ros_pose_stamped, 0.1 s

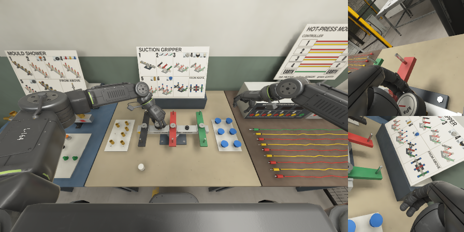R 509 -328 222, 0 0 -100, 77 64 0, 40, tips 13 13 105, 20 65 106, 5 65 105, -9 34 55, -18 33 50. L 473 84 129, 0 0 -100, 60 80 0, 35, tips 13 -16 104, 20 -63 105, 6 -64 105, -8 -36 47, -18 -35 43. Base. Head 0 52. Camera 129 -1 647, 61 0 -79, 0 -100 0
right_pose: {position: {x: 0.5086, y: -0.3281, z: 0.2216}, orientation: {x: -0.422, y: -0.906, z: -0.001, w: 0.003}}
right_gripper: {position: 0.0398}
right_thumb: {thumb_x: 0.0126, thumb_y: 0.0128, thumb_z: 0.1045}
right_index: {index_x: 0.0201, index_y: 0.0655, index_z: 0.1055}
right_middle: {middle_x: 0.0055, middle_y: 0.0650, middle_z: 0.1049}
right_ring: {ring_x: -0.0085, ring_y: 0.0342, ring_z: 0.0554}
right_little: {little_x: -0.0177, little_y: 0.0333, little_z: 0.0499}
left_pose: {position: {x: 0.4727, y: 0.0840, z: 0.1288}, orientation: {x: -0.318, y: -0.948, z: 0.001, w: 0.001}}
left_gripper: {position: 0.0352}
left_thumb: {thumb_x: 0.0134, thumb_y: -0.0156, thumb_z: 0.1044}
left_index: {index_x: 0.0200, index_y: -0.0629, index_z: 0.1050}
left_middle: {middle_x: 0.0056, middle_y: -0.0639, middle_z: 0.1047}
left_ring: {ring_x: -0.0081, ring_y: -0.0357, ring_z: 0.0471}
left_little: {little_x: -0.0183, little_y: -0.0349, little_z: 0.0428}
base: {forward: 0.0000, left: 0.0000, turn_left: 0.000}
head: {pan: -0.002, tilt: 0.909}

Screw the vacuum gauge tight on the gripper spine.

right_pose: {position: {x: 0.5086, y: -0.3284, z: 0.2214}, orientation: {x: -0.422, y: -0.906, z: -0.001, w: 0.003}}
right_index: {index_x: 0.0201, index_y: 0.0656, index_z: 0.1055}
right_middle: {middle_x: 0.0054, middle_y: 0.0651, middle_z: 0.1049}
right_ring: {ring_x: -0.0086, ring_y: 0.0344, ring_z: 0.0555}
right_little: {little_x: -0.0174, little_y: 0.0333, little_z: 0.0501}
left_pose: {position: {x: 0.4728, y: 0.0824, z: 0.1292}, orientation: {x: -0.297, y: -0.955, z: 0.000, w: 0.002}}
left_gripper: {position: 0.0202}
left_thumb: {thumb_x: 0.0104, thumb_y: -0.0246, thumb_z: 0.1033}
left_index: {index_x: 0.0200, index_y: -0.0589, index_z: 0.1050}
left_middle: {middle_x: 0.0056, middle_y: -0.0599, middle_z: 0.1047}
left_ring: {ring_x: -0.0083, ring_y: -0.0352, ring_z: 0.0471}
left_little: {little_x: -0.0178, little_y: -0.0341, little_z: 0.0433}
base: {forward: -0.0001, left: 0.0001, turn_left: 0.000}
head: {pan: 0.001, tilt: 0.907}
